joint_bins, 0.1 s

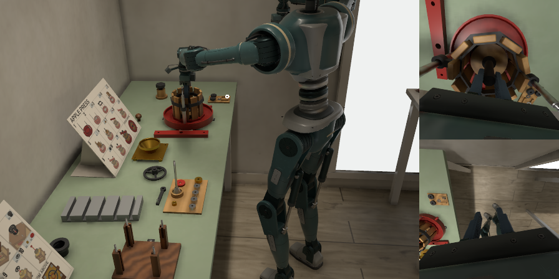R joints 105 73 -100 105 -85 94 68, 422 -378 330, 0 -1 -100, -59 -81 1, 34. L joints 76 19 -92 55 -98 76 75, 588 155 137, 1 1 -100, 62 -78 0, 24. Torso joints 498. Base. Camera -834 1377 973, 62 -60 -51, -71 -71 -4

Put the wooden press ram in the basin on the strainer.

128 128 128 128 128 128 128 79 128 128 128 128 128 128 128 0 128 128 128 128
